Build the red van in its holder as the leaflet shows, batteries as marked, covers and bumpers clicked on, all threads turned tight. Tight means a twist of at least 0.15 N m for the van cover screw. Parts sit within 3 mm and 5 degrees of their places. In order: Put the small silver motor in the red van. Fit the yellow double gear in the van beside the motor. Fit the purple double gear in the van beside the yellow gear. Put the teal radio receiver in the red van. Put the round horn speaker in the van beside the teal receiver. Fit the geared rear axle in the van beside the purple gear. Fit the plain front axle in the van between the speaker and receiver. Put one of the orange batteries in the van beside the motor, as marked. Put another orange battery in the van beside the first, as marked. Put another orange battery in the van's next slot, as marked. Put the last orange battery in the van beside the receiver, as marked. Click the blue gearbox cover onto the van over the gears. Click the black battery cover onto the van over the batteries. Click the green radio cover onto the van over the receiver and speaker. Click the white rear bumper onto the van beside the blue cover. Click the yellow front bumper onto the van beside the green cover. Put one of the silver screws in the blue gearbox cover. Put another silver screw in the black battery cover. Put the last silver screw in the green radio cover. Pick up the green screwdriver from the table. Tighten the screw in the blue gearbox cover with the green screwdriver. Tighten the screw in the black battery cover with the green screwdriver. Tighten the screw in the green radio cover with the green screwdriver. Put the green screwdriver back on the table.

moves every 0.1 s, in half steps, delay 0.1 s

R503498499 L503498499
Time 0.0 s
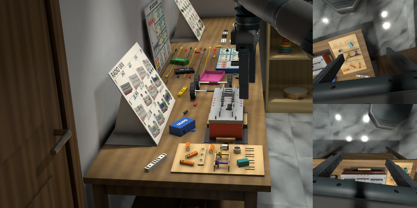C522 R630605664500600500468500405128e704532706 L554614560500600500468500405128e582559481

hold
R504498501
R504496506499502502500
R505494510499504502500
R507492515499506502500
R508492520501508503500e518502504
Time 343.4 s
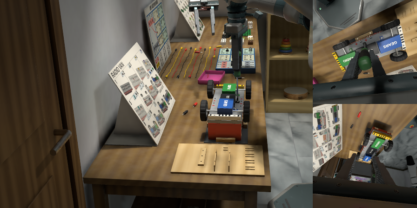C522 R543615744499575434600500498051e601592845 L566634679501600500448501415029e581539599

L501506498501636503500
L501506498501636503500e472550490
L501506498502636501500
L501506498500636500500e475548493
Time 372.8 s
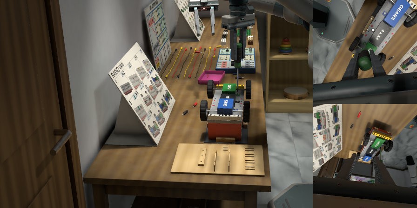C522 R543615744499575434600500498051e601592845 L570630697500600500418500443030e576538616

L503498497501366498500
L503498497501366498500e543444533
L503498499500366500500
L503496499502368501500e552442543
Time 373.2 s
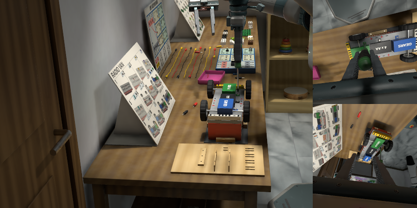C522 R543615744499575434600500498051e601592845 L570631697500600500484500401030e583529620

L505498498502376501500
L503504497502412501500
L503510497500454500500e501498513
L501514498e481516499
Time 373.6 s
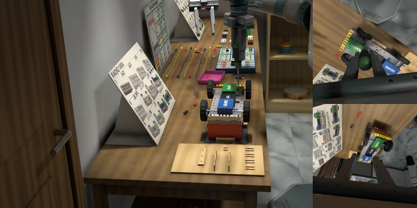C522 R543615744499575434600500498051e601592845 L571631697500600501553501415030e592519627

L501514498e474522495
L501510498e481516495
L503508497e487510501
Le490508503
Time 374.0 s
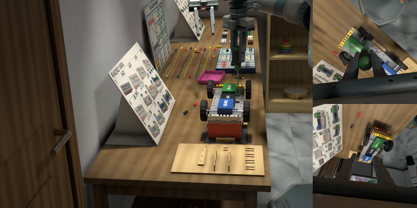C522 R543615744499575434600500498051e601592845 L570633697500600501559501419030e589521626

hold
hold
hold
L503506497500544500500
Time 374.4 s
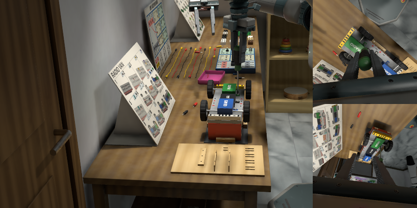C522 R543615744499575434600500498051e601592845 L570633697499600501559501419030e589521626

L503506497500588500500
L501506496498624499500e447562463
L500506496498634499500
L500506496498636499500e447566470
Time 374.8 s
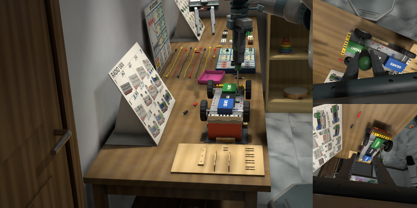C522 R543615744499575434600500498051e601592845 L570633698499600500523501403030e585527623

L501506496500636500500
L501506498500638500500e455564479
L501506498500638500500
L501506498498638499500
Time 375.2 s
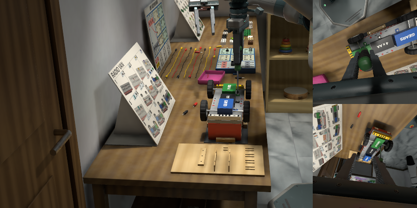C522 R543615744499575434600500498051e601592845 L570633698499600501446500416029e577537617

L501506498500636500500e462562486
L501506498500636500500
L503506499500638500500
L503506499499638502500e470558493
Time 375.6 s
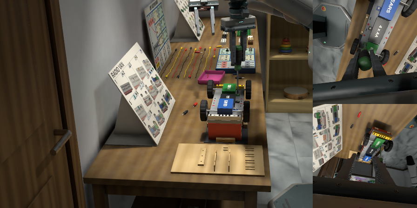C522 R543615744499575434600500498051e601592845 L570633698500600500402500480030e571546615

L503506499500638500500
L503506499500636500500e476552495
L503506499500636500500
L503506499500638500500e477552494
